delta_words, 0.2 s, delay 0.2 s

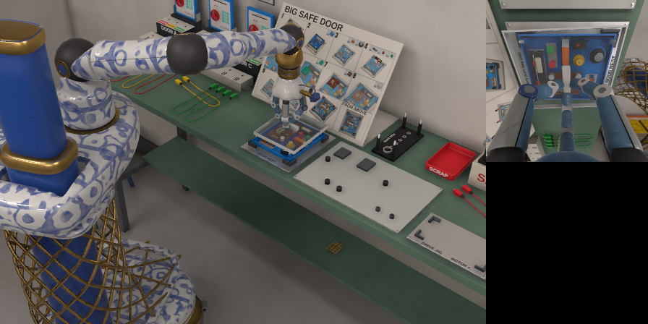R 107 992 1463, 0 100 -1, -96 0 -30, 11, tips 0 -14 146, 12 6 146, -12 7 146. Base. Camera 1061, -1 61 79, 100 2 0

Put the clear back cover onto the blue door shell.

R left 6 down 6 away 5 cw 2 close 11t501511494i486490491m511494494 B500500500
